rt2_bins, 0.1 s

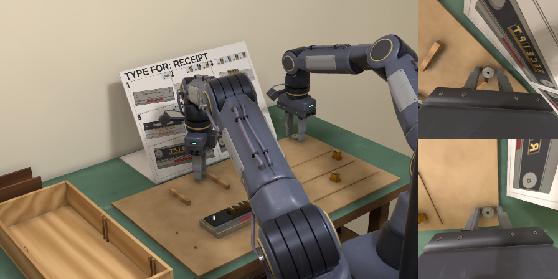R 637 -354 24, 0 0 -100, 100 0 0, 38. L 631 -9 25, -1 0 -100, 65 -76 0, 38. Base. Camera -537 820 803, 73 -53 -43, -60 -80 -2

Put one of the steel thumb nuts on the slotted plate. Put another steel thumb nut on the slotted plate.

0 128 128 128 128 128 128 219 128 128 128 128 128 128 220 128 128 128
